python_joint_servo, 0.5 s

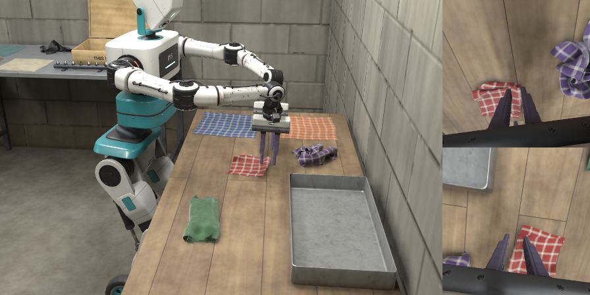R joints 87 24 -88 55 87 -92 -69, 596 -217 56, -4 -2 -100, -98 -18 5, 32. L joints 89 -3 -95 47 104 -71 -32, 570 -94 58, 1 -32 -95, 98 18 -5, 21. Torso joints 330. Base. Camera 914 -1910 876, -25 88 -41, 96 28 0
right.servo_j([1.515, 0.419, -1.527, 0.965, 1.520, -1.608, -1.208])
right.gripper.move(0.032)
left.servo_j([1.546, -0.052, -1.653, 0.815, 1.820, -1.239, -0.562])
left.gripper.move(0.021)
torso.move(0.330)
base.move(0.000, 0.000, 0.000)

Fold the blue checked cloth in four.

right.servo_j([1.542, 0.475, -1.486, 1.256, 1.552, -1.632, -0.973])
right.gripper.move(0.035)
left.servo_j([1.669, 0.293, -1.704, 1.357, 1.784, -1.267, -0.352])
left.gripper.move(0.034)
torso.move(0.328)
